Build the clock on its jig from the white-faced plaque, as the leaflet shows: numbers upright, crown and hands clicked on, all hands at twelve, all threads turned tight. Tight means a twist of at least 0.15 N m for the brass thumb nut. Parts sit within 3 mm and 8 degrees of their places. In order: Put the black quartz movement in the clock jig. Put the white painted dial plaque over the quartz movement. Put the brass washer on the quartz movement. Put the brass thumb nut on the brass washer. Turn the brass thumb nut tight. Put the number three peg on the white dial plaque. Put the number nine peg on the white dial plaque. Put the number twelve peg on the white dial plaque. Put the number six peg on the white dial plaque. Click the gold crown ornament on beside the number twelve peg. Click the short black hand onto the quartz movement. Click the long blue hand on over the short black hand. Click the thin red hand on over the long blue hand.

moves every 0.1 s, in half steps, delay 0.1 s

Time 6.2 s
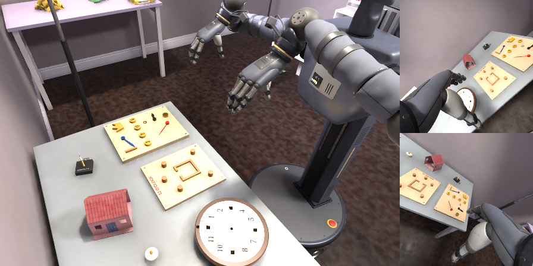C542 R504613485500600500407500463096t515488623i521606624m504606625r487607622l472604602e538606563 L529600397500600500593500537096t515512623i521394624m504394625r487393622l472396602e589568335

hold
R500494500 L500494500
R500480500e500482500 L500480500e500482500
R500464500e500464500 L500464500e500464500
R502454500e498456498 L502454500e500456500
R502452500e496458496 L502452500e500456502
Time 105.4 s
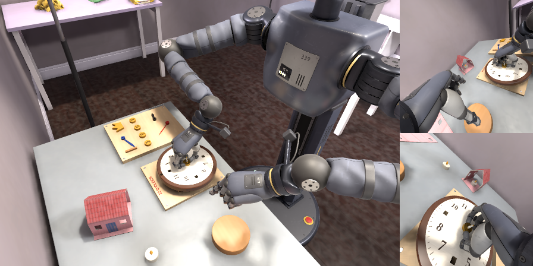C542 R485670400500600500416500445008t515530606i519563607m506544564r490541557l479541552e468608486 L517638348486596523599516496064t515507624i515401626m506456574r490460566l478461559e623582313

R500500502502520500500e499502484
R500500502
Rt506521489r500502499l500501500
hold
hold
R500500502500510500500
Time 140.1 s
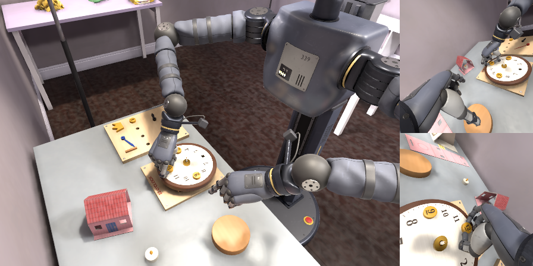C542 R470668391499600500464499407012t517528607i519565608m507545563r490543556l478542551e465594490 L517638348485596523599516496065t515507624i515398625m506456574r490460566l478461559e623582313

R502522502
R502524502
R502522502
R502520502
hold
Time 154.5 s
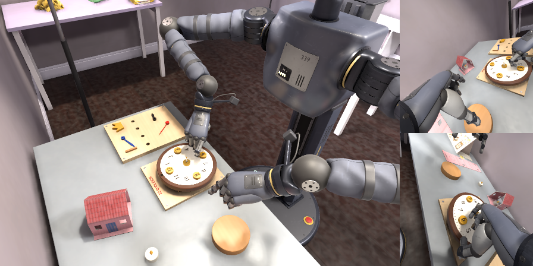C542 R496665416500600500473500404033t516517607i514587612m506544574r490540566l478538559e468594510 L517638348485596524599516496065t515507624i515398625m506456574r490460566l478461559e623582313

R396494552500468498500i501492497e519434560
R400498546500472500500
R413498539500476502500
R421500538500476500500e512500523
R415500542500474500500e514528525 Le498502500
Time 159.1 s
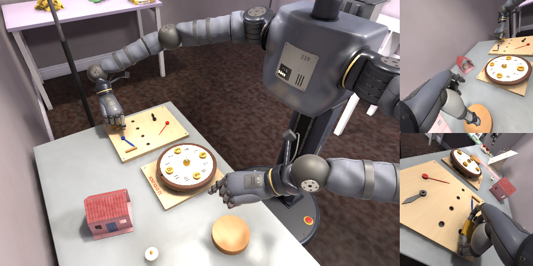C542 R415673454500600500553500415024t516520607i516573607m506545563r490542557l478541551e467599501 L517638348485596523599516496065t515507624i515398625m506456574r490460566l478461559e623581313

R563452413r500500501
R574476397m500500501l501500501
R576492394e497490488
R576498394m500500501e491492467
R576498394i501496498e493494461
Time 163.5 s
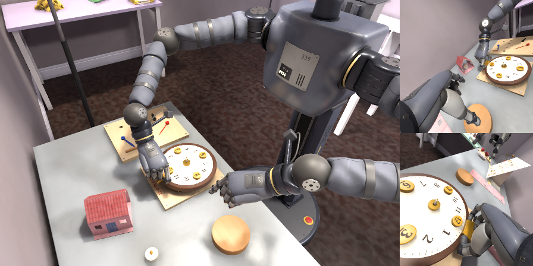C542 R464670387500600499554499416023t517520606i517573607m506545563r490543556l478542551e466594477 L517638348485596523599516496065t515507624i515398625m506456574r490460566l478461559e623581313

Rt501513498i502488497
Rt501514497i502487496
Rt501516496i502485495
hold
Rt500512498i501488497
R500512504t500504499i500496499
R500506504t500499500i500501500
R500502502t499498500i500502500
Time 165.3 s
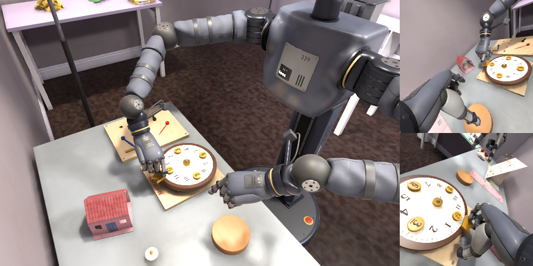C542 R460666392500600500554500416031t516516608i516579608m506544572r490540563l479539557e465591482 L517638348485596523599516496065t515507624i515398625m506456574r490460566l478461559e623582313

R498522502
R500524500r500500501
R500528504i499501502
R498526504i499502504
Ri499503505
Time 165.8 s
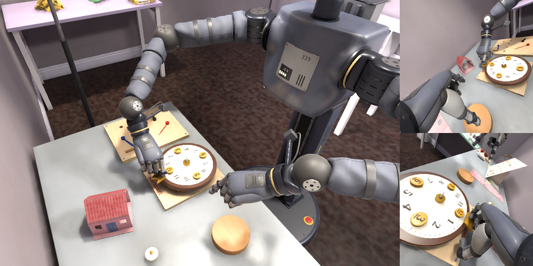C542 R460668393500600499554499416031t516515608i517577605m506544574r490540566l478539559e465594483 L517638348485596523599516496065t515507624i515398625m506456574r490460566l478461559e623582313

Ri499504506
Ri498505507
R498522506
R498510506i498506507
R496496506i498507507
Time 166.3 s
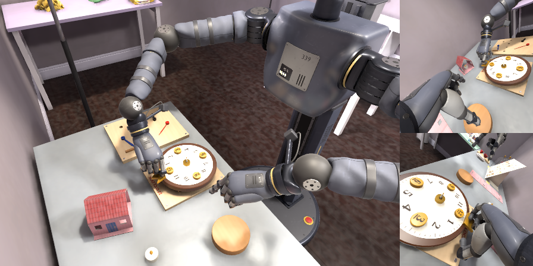C542 R460668392501600498554498416030t516515608i516576606m506544574r490540566l478539559e465594483 L517638349485596523599516496065t515507624i515398625m506456574r490460566l478461559e623582313

R498492506i498507505e498480502
R497488512504506502500
R493484538504524500500
R489480569502540500500i500499498
R484486599500556502500i501496496
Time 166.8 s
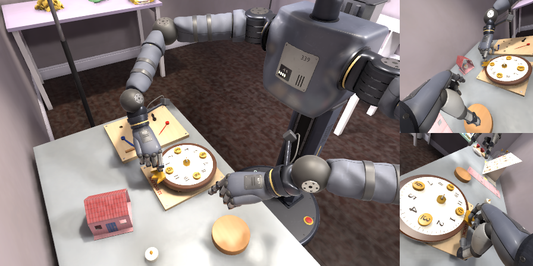C542 R458664399500600501543501410034t516515608i514584612m506544574r490540566l478539559e464589488 L517638348485596524599516496065t515507624i515398625m506456574r490460566l478461559e623582313

R483494617500566502500t500504499i501495496e521448624 Le500500498
R483498621500570500500t501511499i502488498e531450615
R485498617500570498500t500503499i500497500r500500499e541470614 Le500494502
R487500617500568498500i500500499r500501500e555514621
R483500621500570500500t500501500i501495499e567530622
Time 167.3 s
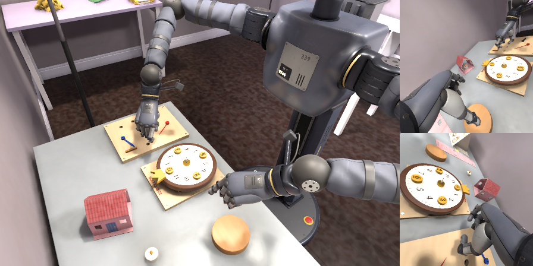C542 R454662431500600500483500402023t516521607i516574609m506544574r490540566l478539559e471578520 L517638348485596523599516496065t515507624i515398625m506456574r490460566l478461559e623581313

R478506627500574500500i501494499
R478510623500572500500t501503500
R482520609502564500500t501504500i500498500
R485530589502554500500r500499500
R490532557502534500500t500500499i500498499
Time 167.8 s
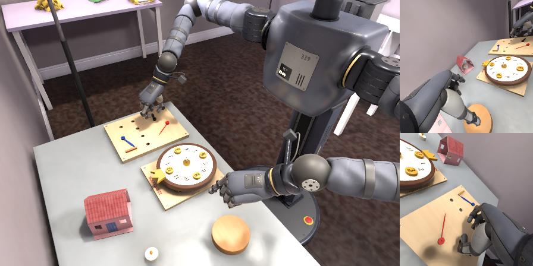C542 R449666463500600500427500432017t517524607i517569608m506544574r490541566l478539559e491584548 L517638348485596523599516496065t515507624i515398625m506456574r490460566l478461559e623581313

R494526526500514500500t500506497i501492497m500500498r500500498l501500498
R497516508500504500500t500500499i500499500m499500500r500500499l501500500
Rt501506499i501495499m500500499r500500498l500500499
Rt500498502i499504502m500500501r500500501l500500501
Rm500500501
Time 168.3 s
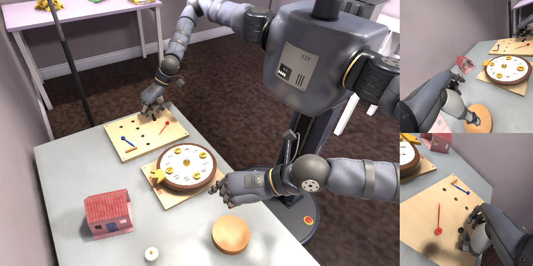C542 R448670468500600500420500440010t517529605i518564606m506544573r490540565l479539558e493585550 L517638348485596523599516496065t515507624i515398625m506456574r490460566l478461559e623581313

R500502500
R500516500t500499500
R500532500t500503500i500496500
R500534498t501505500i501495500
R500528498i501495500
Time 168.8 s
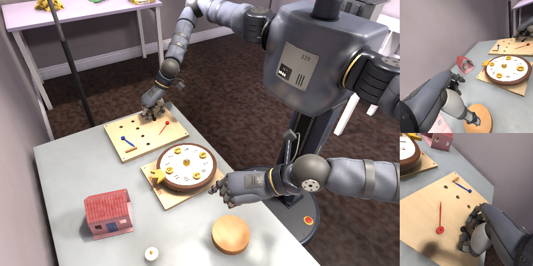C542 R448675468500600500420500440012t517527607i517566608m506544574r490540566l479539559e492585549 L517638348485596523599516496065t515507624i515398625m506456574r490460566l478461559e623581313

R500516500t500503500i501495500
R500506502i501495500
Rt500502500i501495500
Rt500503500i500495500
Rt500501498i500497498
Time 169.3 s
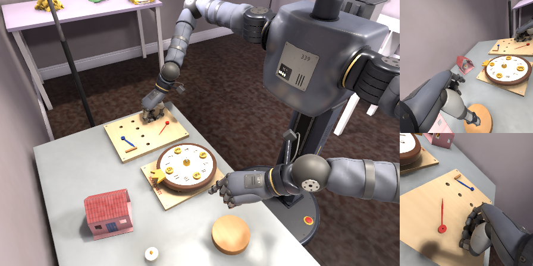C542 R448678468500600500420500440005t517531607i519560608m506544574r490540566l479539559e490586547 L517638348485596523599516496065t515507624i515398625m506456574r490460566l478461559e623581313

Rt501509494i501491494m500500498r500500498l500500498
Rt502516491i503485490m500500497r500500497
Rt502518490i504484489m500500497r500500497l501500497
R500498498t502519489i504481488m500500497r500500497
R500494498m500500497r500500497l501501498
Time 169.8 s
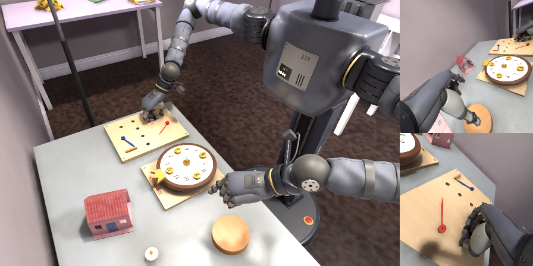C542 R448678468500600500420500440004t518533606i518559608m506544571r490540563l479539557e490586547 L517638348485596523599516496065t515507624i515398625m506456574r490460566l478461559e623581313

R502482496t501519489m500500497r500500497l501501498
R505466492500494500500m500500497r500500497l500500498
R516438471500478500500m500500497l500500498
R530416444500458500500m500500497r500501497l500500498
R545420417502440500500
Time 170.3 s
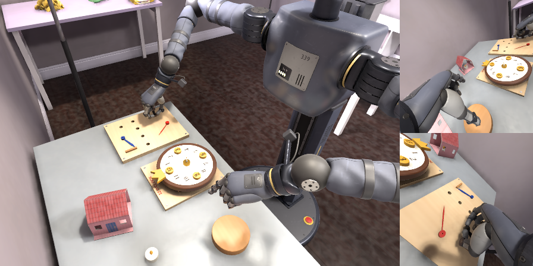C542 R449670465500600500424500434003t519533607i519558608m506544567r490540559l479540554e492585549 L517638348485596523599516496065t515507624i515398625m506456574r490460566l478461559e623581313

R554436398500428500500m500501498l500501498
R557464390500422498500
R557490390500420498500m500501498r500501499
R556500392500420500500
R558500392498420500500
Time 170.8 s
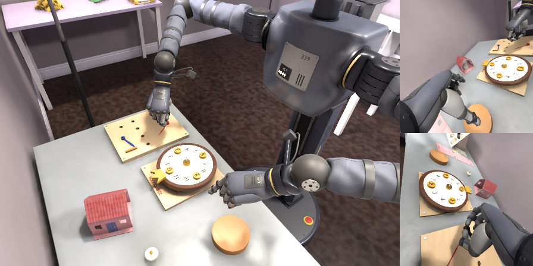C542 R465656435500600501489501401004t518533607i519558608m506545563r490541557l478541551e481583537 L517638348485596523599516496065t515507624i515398625m506456574r490460566l478461559e623581313

R558502392498420500500r499501499l500501500
R558502392500422500500
R556500398500426500500e459490360
R551500408498432500500e474492366
R535502433498450500500
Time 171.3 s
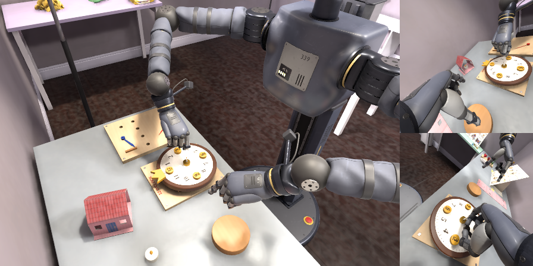C542 R481656407499600501558501419004t519533607i519558608m506545562r490542556l478542551e466583503 L517638348485596523599516496065t515507624i515398625m506456574r490460566l478461559e623581313

R521508464498472498500
R509512489498488500500
R502514500
R500512500
R500508500
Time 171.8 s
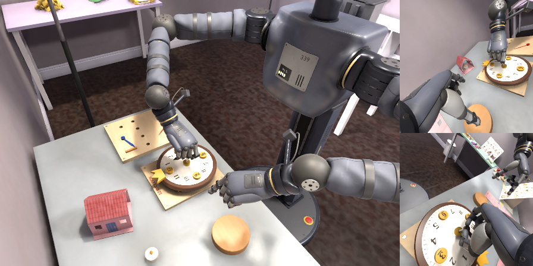C542 R485659399500600500573500432004t519533607i519558608m506545562r490542556l478542551e464587488 L517638348485596523599516496065t515507624i515398625m506456574r490460566l478461559e623581313

hold
hold
hold
hold
hold
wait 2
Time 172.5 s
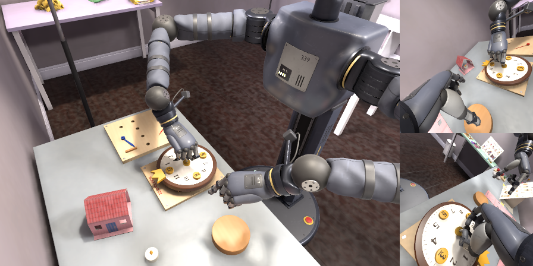C542 R485659399500600500573500432004t519533607i519558608m506545562r490542556l478542551e464587488 L517638348485596523599516496065t515507624i515398625m506456574r490460566l478461559e623581313

R500500500500494500500
R502502500500490500500
R502510500
R500516500500498500500
R500522502
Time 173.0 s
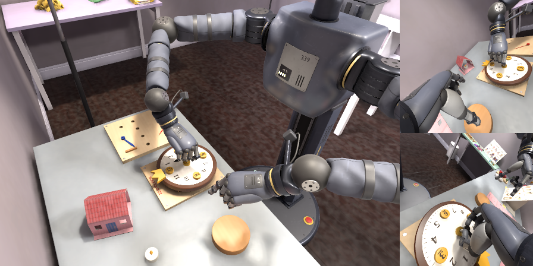C542 R485661399500600500576500435004t519533607i519558608m506545562r490542556l478542551e464588487 L517638348485596523599516496065t515507624i515398625m506456574r490460566l478461559e623581313

R500524500
R500522500
R500516500
R500508500
Rt500519489i504481487r500501500
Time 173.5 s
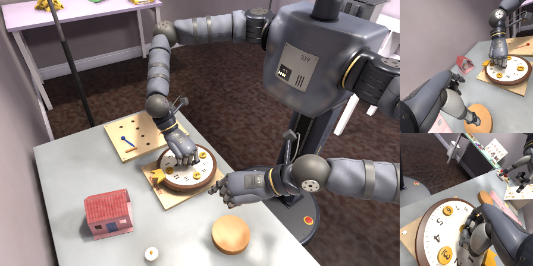C542 R485666399500600500576500435004t519533607i519558608m506545562r490542556l478542551e465592487 L517638348485596523599516496065t515507624i515398625m506456574r490460566l478461559e623581313

hold
hold
R500502500
hold
hold
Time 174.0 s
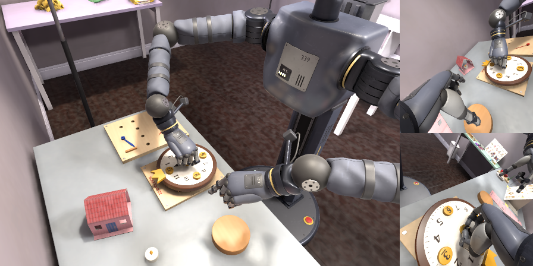C542 R485666399500600500576500435004t518533607i518559608m506545562r490543556l478542551e465592487 L517638348485596523599516496065t515507624i515398625m506456574r490460566l478461559e623581313

R500506500t501523486i505477483
R500508500t502524485i506477482
R498514502t502524484e500500494
R498520502
R498524502i506476482
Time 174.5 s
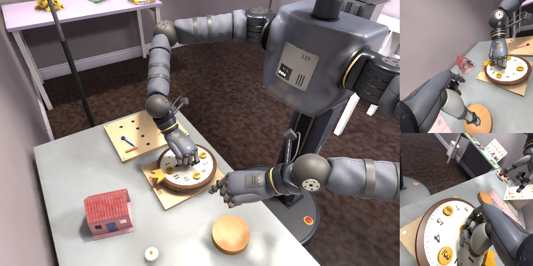C542 R485666399500600499576500435004t517533607i518559608m506545562r490543556l478542551e465591487 L517638348485596523599516496065t515507624i515398625m506456574r490460566l478461559e623581313

R496526502
Rt503524484i505477483
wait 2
R498524504
hold
R498522502t502519490i503481489
R498516502t501507497i501493497
R500510502t500499500i500501500
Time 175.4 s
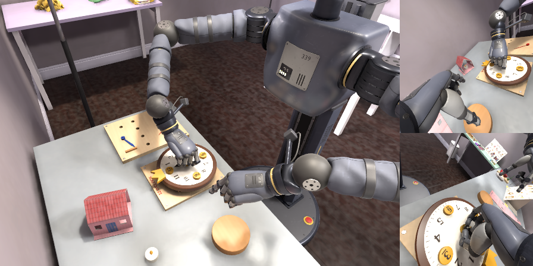C542 R485667399499600499576500435004t518533606i519559608m506545562r490543556l478542551e465592486 L517638349485596523599516496065t515507624i515398625m506456574r490460566l478461559e623581313

R500504500t500497500i500502500
R500496500t500496501i500503500
Rt500495501i500504501
R500494500t499495500i499507500m500499505r500498503l501498503
R500480500i498506500m500499506r500499503l500499503
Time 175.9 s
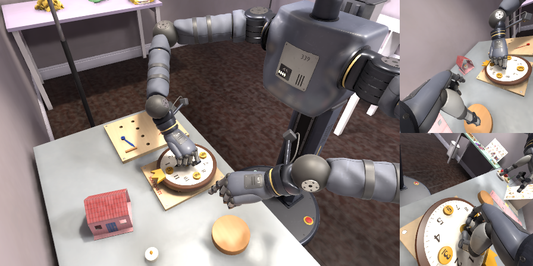C542 R485667399500600500576500435010t518529607i519562608m506545562r490543556l478542551e465591486 L517638348485596523599516496065t515507624i515398625m506456574r490460566l478461559e623581313

R494464504m500500506r500498507l500499504
R473456518500508500500m500500506r500500504l500499502
R447456534500516500500m500500505r500500504l500500502e500476546
R418472548500524500500m500499504r500500502l501498503e504480558
R399492558500528498500m500500502r500500502e507492563
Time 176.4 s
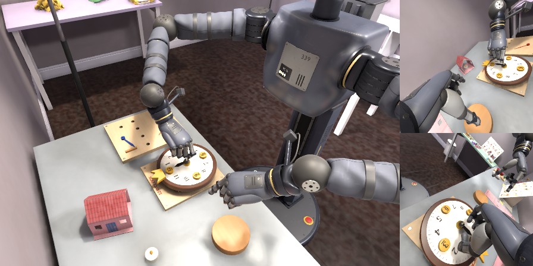C542 R479657403500600500572500431016t518525606i517568608m506544572r490541563l478540556e465587493 L517638348485596524599516496065t515507624i515398625m506456574r490460566l478461559e623581313

R393502566502530498500m500500501r500500502l501499503e509502559
R391500566502532500500r500500501e510502551
R393500564500532502500r500499501e511502545
R393502564500532502500e509502535
R393508566500532500500e504504520
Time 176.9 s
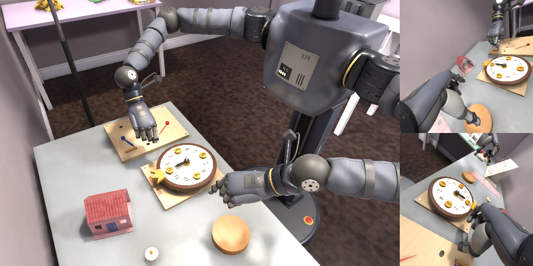C542 R450656420500600500549500413016t517525606i517568608m506544574r490541566l479539559e467586508 L517638348485596523599516496065t515507624i515398625m506456574r490460566l478461559e623581313

R395516562500530500500
R405542555502526500500
R422562546502522502500
R454558529500514502500
R481540511500506502500
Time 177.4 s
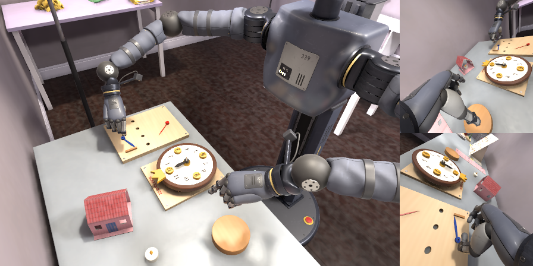C542 R423665436501600500524500403016t517525606i517568608m506544574r490540566l479539559e468591510 L517638348485596523599516496065t515507624i515398625m506456574r490460566l478461559e623581313

R496518502
hold
hold
hold
R500522500
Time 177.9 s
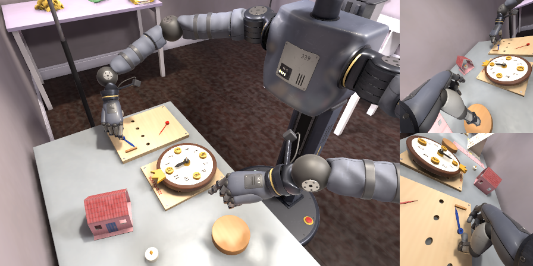C542 R421670438500600500521500402016t517525606i517568608m506544574r490540566l479539559e468594508 L517638348485596523599516496065t515507624i515398625m506456574r490460566l478461559e623581313

R502540502t500504500i500496500
R502538500t500505500i501495500
R500524500i501495500e497506490
R500512500i501495500
Rt500502500i500495500
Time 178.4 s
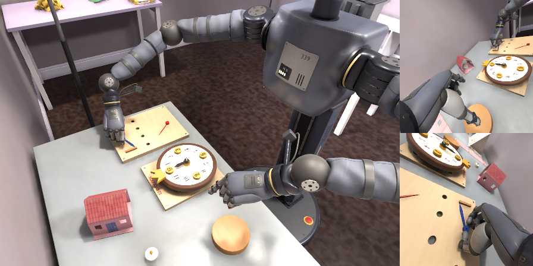C542 R421677438500600500521500402010t518529606i518564608m506544574r490540566l479539559e468598506 L517638348485596523599516496065t515507624i515398625m506456574r490460566l478461559e623581313

Rt500502500i500495500
Rt500503500i500495500
Rt500502498i500497498
Rt501509495i502491494m500500498r500500498l500501498
Rt502516491i503485490m500500497r500500497l501500497
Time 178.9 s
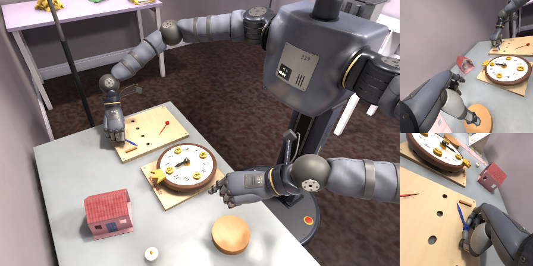C542 R421678438500600500521500402005t517532607i518559608m506544574r490540566l479539559e468598506 L517638348485596523599516496065t515507624i515398625m506456574r490460566l478461559e623581313

R500498500t502517491i503484490m500500497r500500497l501500497
R502488500t502518490i503482489m500500497r500500497l501500497
R506472496500504500500m500500497r500500497
R523442486500522500500i503481488m500500497r500500497l500500498
R542418475500538500500t503518490m500500497r500500497l500500498
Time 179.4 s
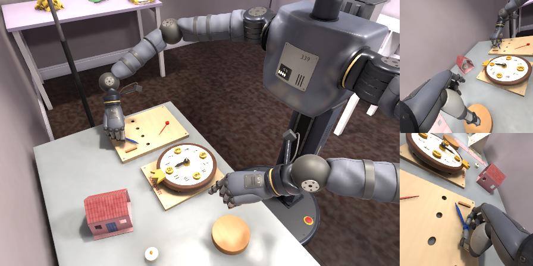C542 R421675437500600500520500402003t517533606i519559608m506544569r490540561l479539555e468596507 L517638348485596523599516496065t515507624i515398625m506456574r490460566l478461559e623581313

R550430472500542500500e509432545
R548458472500540500500t503518489m500500497r500501497l500501498
R544472471500538498500
R544474473500536498500
R544472475500536498500m500501498r500501499l500501499
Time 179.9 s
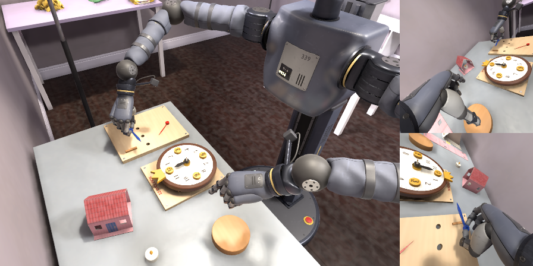C542 R433660430500600501484501401003t518533607i518559608m506544565r490541557l479540552e470581518 L517638348485596523599516496065t515507624i515398625m506456574r490460566l478461559e623581313

R546482473500538498500e500474496
R544494473500538500500
R542500473500538500500r499501499l500501500
R540500473500538500500
R542500473500538500500
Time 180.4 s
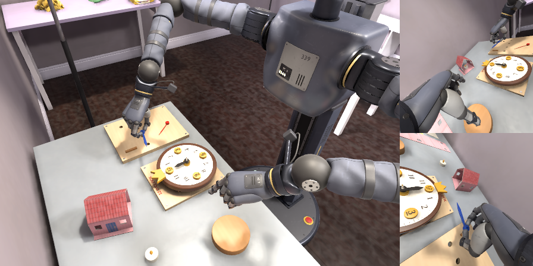C542 R446656423500600501452501412004t518533607i518559608m506545563r490542556l478541551e470574516 L517638348485596523599516496065t515507624i515398625m506456574r490460566l478461559e623581313

R555500466500548500500
R571500457500564500500e478516422
R582498448498572502500e477516386
R595498439500582502500e480522350
R605500436500590500500e496530317
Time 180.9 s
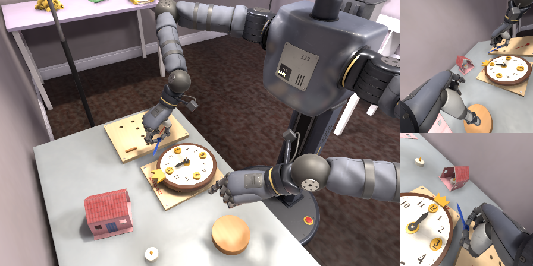C542 R463656413500600500415500448004t518533607i518559608m506545563r490542556l478542551e465579500 L517638348485596523599516496065t515507624i515398625m506456574r490460566l478461559e623581313

R595502443500582500500e515532329
R575506458502564500500
R544510475502538498500
R517516493502514498500
R502516500
